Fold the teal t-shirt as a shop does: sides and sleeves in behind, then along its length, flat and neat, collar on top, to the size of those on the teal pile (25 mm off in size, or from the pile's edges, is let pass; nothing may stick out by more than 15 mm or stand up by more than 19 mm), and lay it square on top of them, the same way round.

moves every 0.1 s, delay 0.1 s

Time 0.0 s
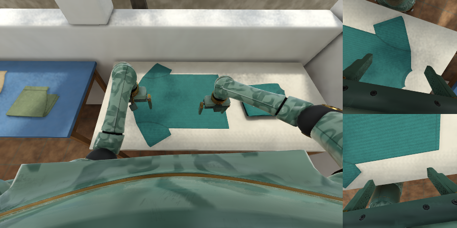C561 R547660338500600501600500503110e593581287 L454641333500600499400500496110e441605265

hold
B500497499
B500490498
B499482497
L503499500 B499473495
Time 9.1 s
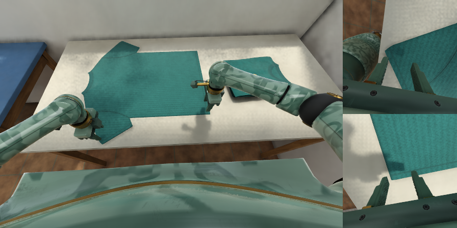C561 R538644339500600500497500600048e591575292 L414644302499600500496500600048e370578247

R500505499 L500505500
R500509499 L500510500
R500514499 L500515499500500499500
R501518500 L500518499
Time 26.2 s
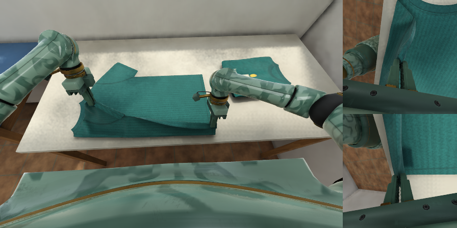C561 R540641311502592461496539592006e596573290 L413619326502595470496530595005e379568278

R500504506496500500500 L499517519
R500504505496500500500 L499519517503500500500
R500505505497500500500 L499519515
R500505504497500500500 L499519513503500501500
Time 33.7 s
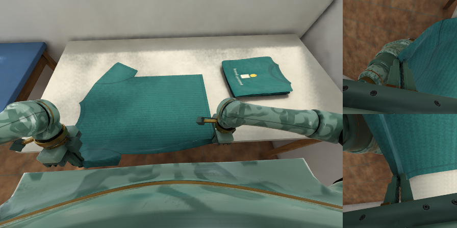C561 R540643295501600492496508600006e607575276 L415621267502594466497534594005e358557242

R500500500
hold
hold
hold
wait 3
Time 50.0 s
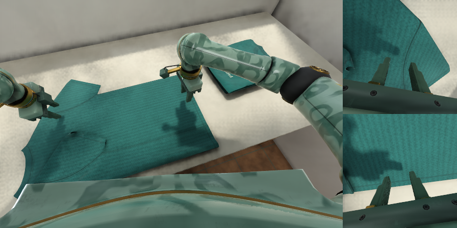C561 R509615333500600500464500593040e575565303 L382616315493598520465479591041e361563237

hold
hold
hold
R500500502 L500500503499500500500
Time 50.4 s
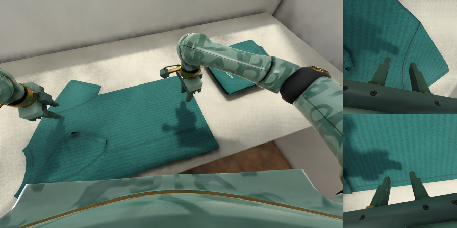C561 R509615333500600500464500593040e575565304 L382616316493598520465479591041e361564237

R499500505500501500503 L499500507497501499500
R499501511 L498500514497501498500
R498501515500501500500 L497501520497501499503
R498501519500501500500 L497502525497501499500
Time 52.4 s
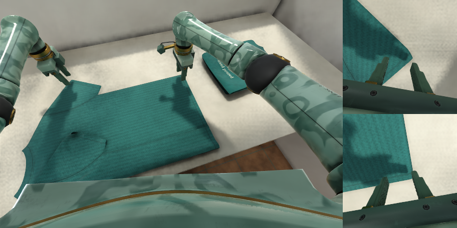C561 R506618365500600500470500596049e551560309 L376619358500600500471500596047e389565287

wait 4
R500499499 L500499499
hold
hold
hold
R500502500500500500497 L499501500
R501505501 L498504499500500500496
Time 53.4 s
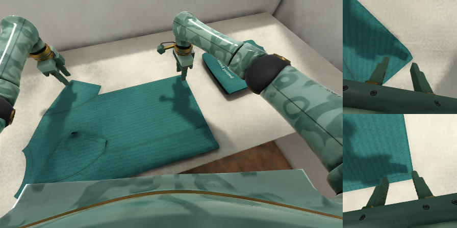C561 R506618365500600500471500596046e551561309 L376620358500600500471500596047e389565287

R501508502500500500497 L498508499
R501509502500500500494 L498510499
R501510502 L498510500
R501509502 L498509499
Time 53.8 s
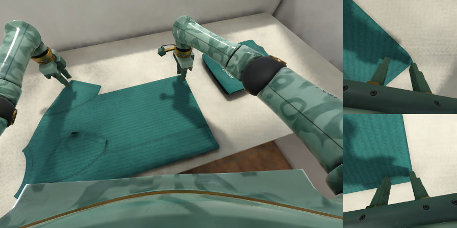C561 R506623366500600500471500596040e549562308 L375624358500600500471500596043e390566288

R500508501 L499507499
R500506499 L500506500500500500497
R500505499 L500505500
R501503500 L500503500
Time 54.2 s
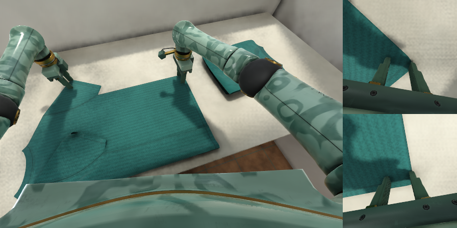C561 R506625366500600500471500596040e548562308 L375627358500600500471500596040e391566288

R501502500
hold
hold
R501502499501500500496 L500501499500500500496
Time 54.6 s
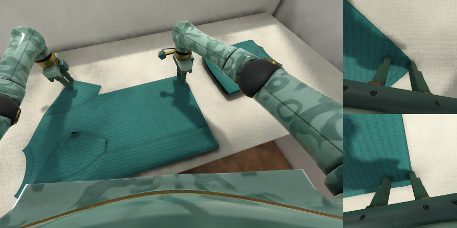C561 R506626367500600500471500596040e547562308 L374627358500600500471500596040e391566289

R501502498501500500492 L501501498500500500492
R501502497 L501501497
R501502498500500500496 L500501497500500500497
R501502497 L500501497
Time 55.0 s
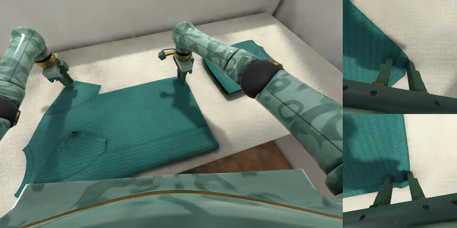C561 R506625366500600500470500596028e549563308 L375627357500600500471500596029e390567288

R501502497500500500496 L501501497500500500495
R501502497 L501501497
R501502497500500500496 L501501497500500500496
R502502497 L501501497
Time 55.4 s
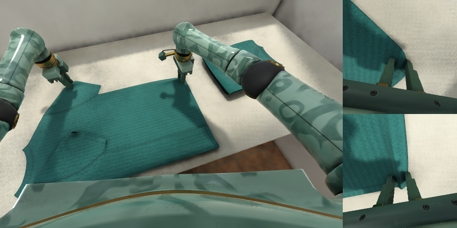C561 R506625365500600500470500596020e550563307 L375627357500600500471500596020e389568286

R502502497500500500496 L501501497500500500496
L501501497
R501502497500500500496 L500501497500500500496
R501502497 L500501497
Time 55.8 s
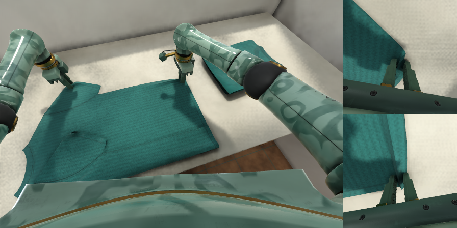C561 R507625364500600500470499596012e552564307 L375627356500600500471500596012e388569285

R502502497500500500496 L501501497500500500496
R502502496 L501501496
R502502496 L501501496
R501502497
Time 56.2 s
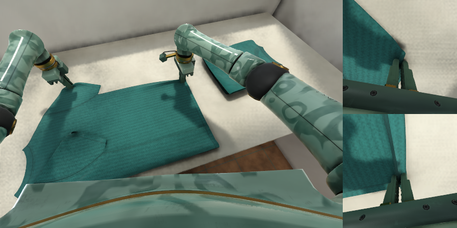C561 R507625363499600501470499596007e553565307 L376627354500600501471499596007e387570283

hold
hold
L501501499499500500495
hold
hold
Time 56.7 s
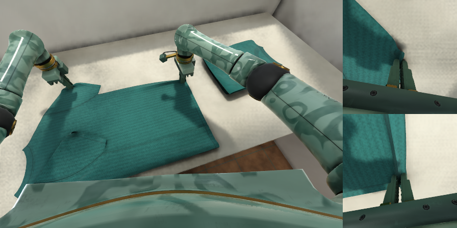C561 R507625363500600501470499596007e554565307 L376627354500600500471500596004e387570283

L500501499
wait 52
R501501498 L501499499
R501500498501500500500 L501497498
R501497498 L501494496
R501495498501500500500 L501490495
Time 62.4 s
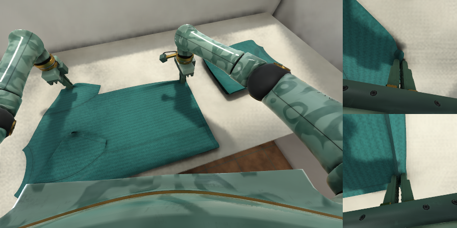C561 R507625362500600501470499595007e555565307 L376626354500600500471500596004e387570282

R501494498501500501500 L502489495
R500493497502500501500 L502489494
R501494497502500501495 L502488493
R501494497502500500500 L502487492501500500500
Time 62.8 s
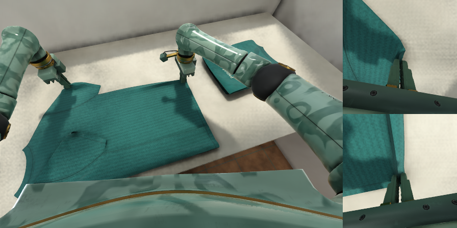C561 R507623361499600504470496595006e558565306 L377622351500600500471500596004e384570280

R501494496502500501500 L503486491
R501493496503500501500 L503485489501500500500
R502494495503500501500 L504483487
R502494494502500501500 L505483486
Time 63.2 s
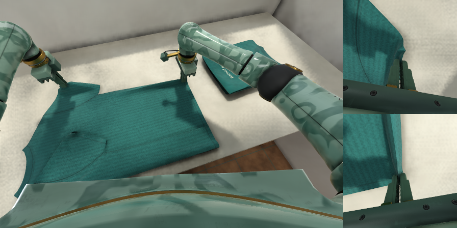C561 R508620360498600507471492595004e562565306 L378616348499600502471498596004e380570275

R502494494502500501500 L505483486500500500500
R502494494502500501500 L504483486501500500500e490496488
R502494494503500501500 L505483485e490496488
R502494494503500501500 L505483484
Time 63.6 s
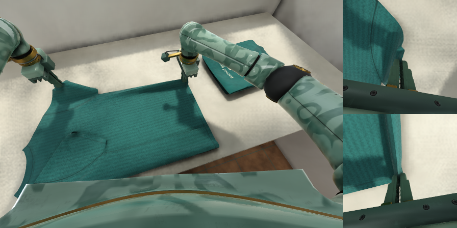C561 R509618358496599511471489595004e566566305 L379609342499600503471497596004e375568270

R502494494502500501500 L505483483500499500500
R502493494502500501500 L505482483
R503493494503500500500 L505481482501500500500
R502494493503500501500 L506480482
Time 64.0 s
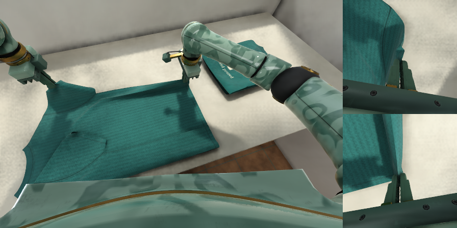C561 R509615355495599515471484594004e571566304 L382601335498600504470496595004e369564264

R502493492503500501500 L507481480
R503493492503500501500 L507481479
R503493492503500501500 L506481479501500500500
R503494492503500501500 L507482479
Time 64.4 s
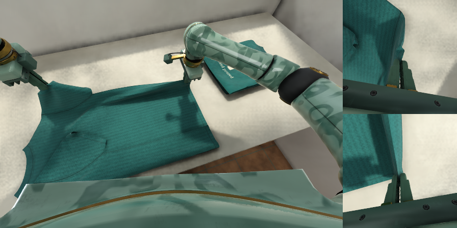C561 R510612352494598520471479593004e575566303 L384593326498600505471495595004e363557258

R503495492503500501500 L507484478
R503496492502500501500 L506487479
R502497491502500501500 L506491479
R502498492503500501500 L507494479501500500500
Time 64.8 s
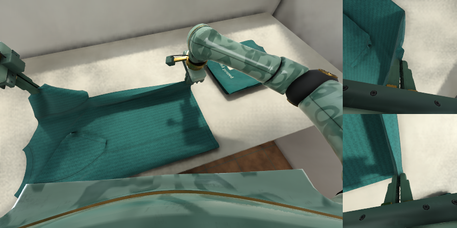C561 R511610349492597524471475592004e579566302 L387586317498600506471494595004e359550251

R502499492503500501500 L507498479500500500500
R503500491503500501500 L507502479499500499500
R503501492503500501500 L506506480499500499500
R503501492503500500500 L506509479498500499500
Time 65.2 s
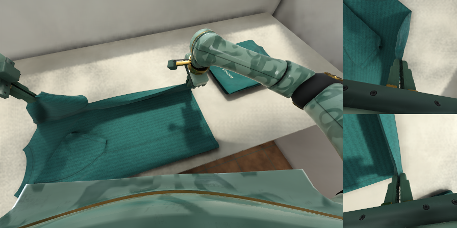C561 R512610345491596528472470591004e583567300 L390585308498600506471494595004e356543243

R503501492503500500500 L507510479
R502501492503500501500 L507510480499500499500
R502502492503500501500 L506512480498500499500
R503503492503500501500 L506514481497500499500
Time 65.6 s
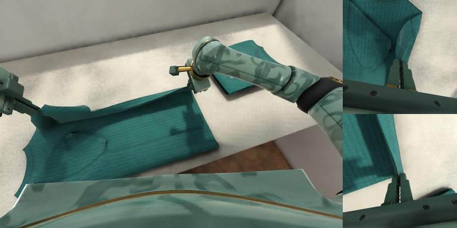C561 R513610342490594532472466590004e586568297 L393589299499600504470496595004e354534236

R503504492503500501500 L506516481497500499500
R502505492503500501500 L506518481497500499500
R503505492503500501500 L506518482497500499500
R503506493504500501500 L506518483498500499500
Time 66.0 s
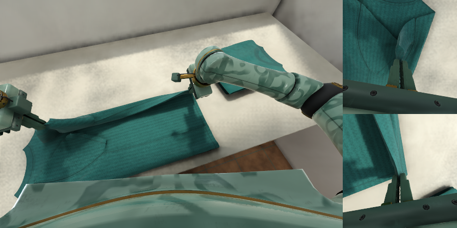C561 R514612338489592537473461588004e589570295 L395597290500600499470501595004e354528232

R502505494504500501500 L506518484498500499500
R502505493503500501500 L505517484497500499500
R502505494502500501500 L504515485497500499500
R502505495502500501500 L504513487
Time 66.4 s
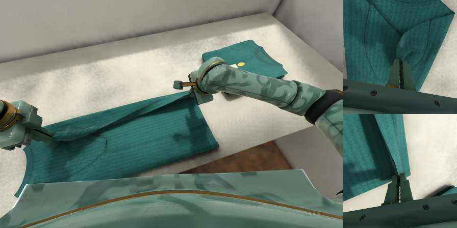C561 R516615335487590542473457586004e591572291 L398605283501600495470505595004e354527232

R502505494 L505514487498500499500
R502505494501500500500 L505514487
R502505495501500500500 L504514487498500500500
R502505495502500501500 L504513487498500500500
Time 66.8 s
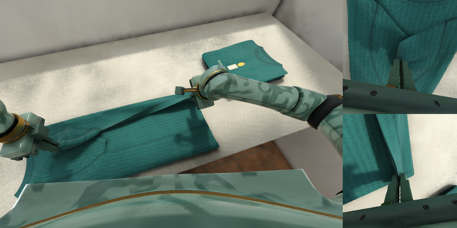C561 R516617333487589543474455585004e593574289 L399611277503600493470508595004e354527232

R501505495 L504512488498500499500
R501504494501500500500 L504512488498500499500
R502504495501500500500 L503511489
R502504496502500501500 L503510491498500500500
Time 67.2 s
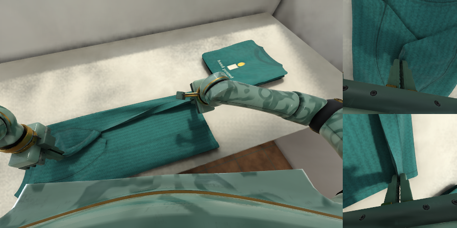C561 R517620330486588545474453584004e595576286 L401618271504599489470511595004e354529232

R501503497 L503508492498500499500
R501502497501500500500 L502506493498500499500
R501501498501500500500 L501504495498500500500
R500501499 L501503497498500500500
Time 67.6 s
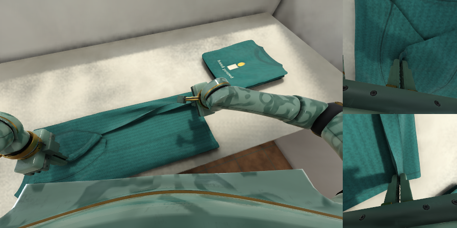C561 R517621329486587547474451583004e595577285 L402621268504599487471514595004e354530232

R500500500501500500500 L501501498
L500500499
hold
hold
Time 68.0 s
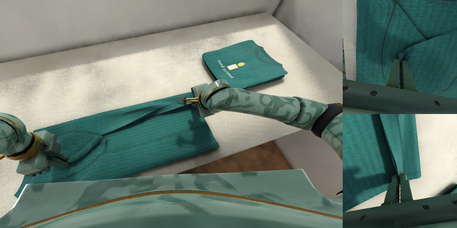C561 R517621329486587548474450583004e596577285 L402622267504599485471515594004e354532232

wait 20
R501500498497500499510 L501500498498500499510
R501499496494500498520 L501500496496500498520
R501498496492500498500 L501500495496500498500
R502498495492500498505 L502500495496500499508
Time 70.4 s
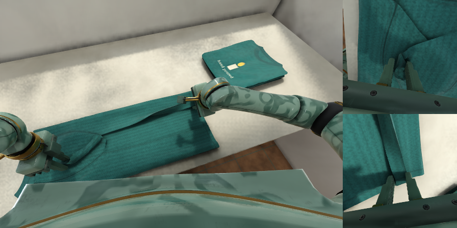C561 R518621328487590543473456586024e595576287 L402622266506598482471519594024e354532233

R502499495492500497500 L503500494495500499500
R501500495491500497505 L504500494494500498508
R501501496491500497500 L504500495494500498500
R501501496491500497506 L504500494495500498500
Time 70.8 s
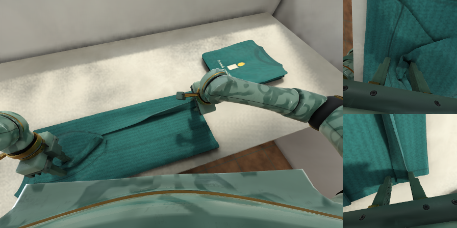C561 R518621326491595530472468591034e593573290 L404622264508596474471527592040e354536233

R502501495490500497500 L504500493496500499500
R502500495491500497500 L503500492496500499500
R501500495493500498500 L503499492496500498500
R502501494495500498500 L504499491496501499500
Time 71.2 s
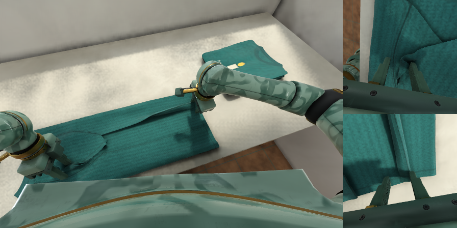C561 R519622325494598518471481594040e591572292 L405622262510594468472533590040e354537234

R503501492496500499500 L504499490496500499500
R503501492497500499500 L504499490496500499500
R503501491497500499500 L504499489496500499500
R503501489496500499500 L505499489496500498500
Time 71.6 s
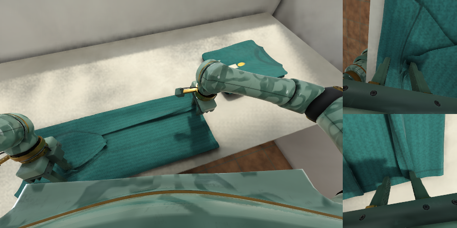C561 R520622322496599512471488595040e591571293 L407622258511592463473539588040e354538234

R504501489496500499500 L504499490496500498500
R504501489496500499500 L504499490495500499500
R503501490497500498500 L504499490495500499500
R503500490497500498500 L504499491496500499500
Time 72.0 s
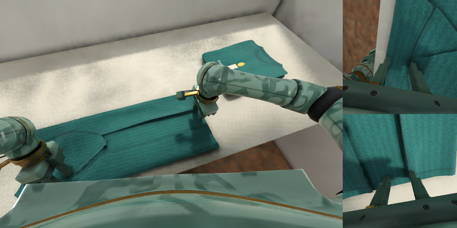C561 R521623317498600506470494595040e592570293 L409621253513589457474545585040e354538234

R503500491496500499500 L503499492496500499500
R503499492496500499500 L503498492496500499500
R502495493 L503495493497500499500
R502490493 L503490494498500499500
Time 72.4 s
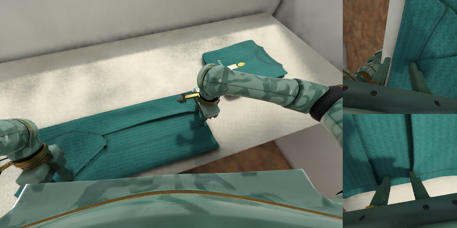C561 R522623313500600501470499595040e592569293 L410621249515586451474551582040e354539234

R502485494 L502485495
R502481495 L502482495499500499500
R501483496 L502484496498500499500
R501487497 L502488497
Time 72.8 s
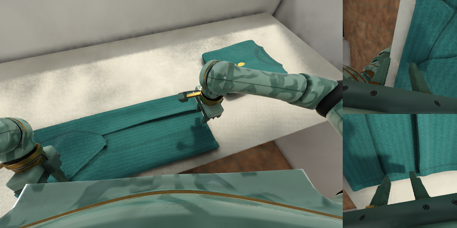C561 R523616310500600501470499596040e594564295 L411614247516585449475553581040e354533233

hold
hold
R500500500
R500499500
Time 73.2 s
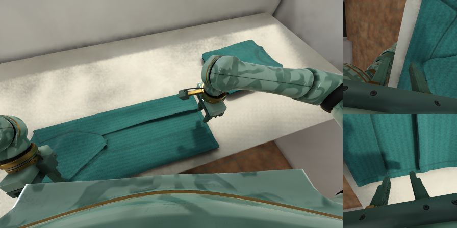C561 R523614310500600500470500595040e594563295 L411612246516584448475554580040e354532233

R500499500
hold
B498497502
B494490508
B488479516
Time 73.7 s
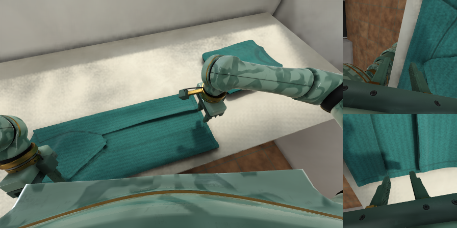C561 R524613310500600500470500595040e595563295 L412612246516584448475554580040e354532233

L502498498 B482470523
B479465526
B479465527
B482468525
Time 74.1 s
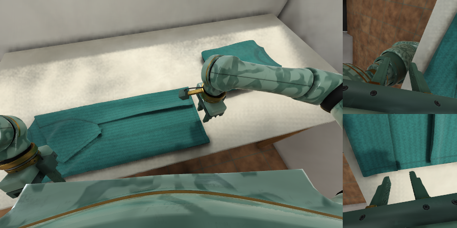C561 R523613310500600501470500595040e593563296 L411612247516584448475554580040e352532236

B486475520
B491485511
hold
hold
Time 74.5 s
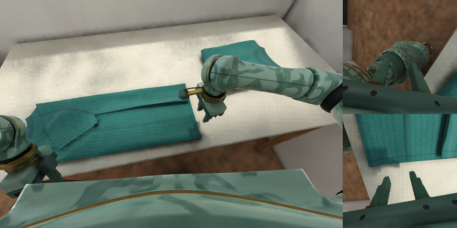C561 R523613310500600501470499595040e593563296 L411612246516584448475554580040e353532233

hold
hold
hold
hold
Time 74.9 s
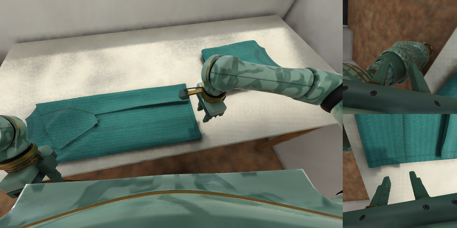C561 R523613310500600500470500595040e594563295 L411612246516584448475554580040e354532233

hold
R500500499500507500500 L501500504503505499500
R500499499500514500500 L502499509505510498500
R500499499500516500500 L503498515506511498500
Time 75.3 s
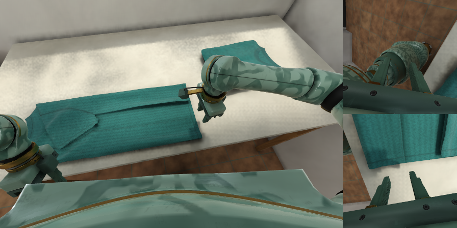C561 R523613310500600500477500597040e594563295 L412612248515585450480552583040e354533233

R499499498500516500503 L504498522506511498503
R499499497500517500500 L506498528506511498500
R499499496500517500500 L508497533506511498500
R499498496500516500500 L510497539507511498500
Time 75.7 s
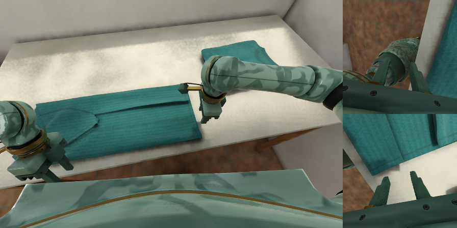C561 R523613309500600500503500600043e594561296 L414611258510589456497545589040e355543236

R499498496500516500500 L512496542507511498504
R499499496500516500500 L514496545506511499500
R498499496500516500500 L515496547506511499500
R498498495500516500500 L516495548506511498500
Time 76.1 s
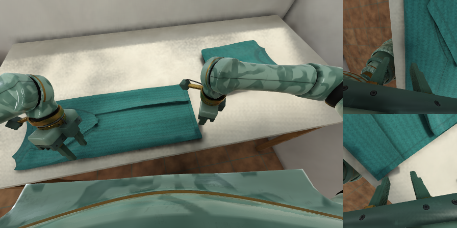C561 R522613307500600501527499596043e594559297 L420609278505593463513536592044e361560249

R498498494500516500503 L517495549507511498500
R498498495499516500500 L519496548507511498500
R498498495499516500500e498500501 L520496546507512498503e523503537
R498499495500516500500 L521496545507511498500e522498535
